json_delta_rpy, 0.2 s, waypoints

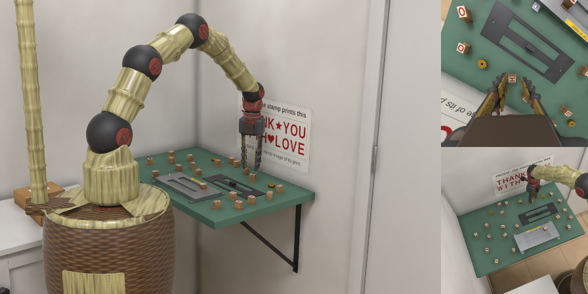R 591 -393 71, -1 1 -100, 23 97 1, 34. Camera -1448 -416 723, 96 7 -28, 7 -100 1

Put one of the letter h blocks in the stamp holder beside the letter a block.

{"arm": {"position": {"x": 6.9, "y": -7.6, "z": -9.0}, "rotation": {"roll": -0.3, "pitch": -0.5, "yaw": -2.5}}}
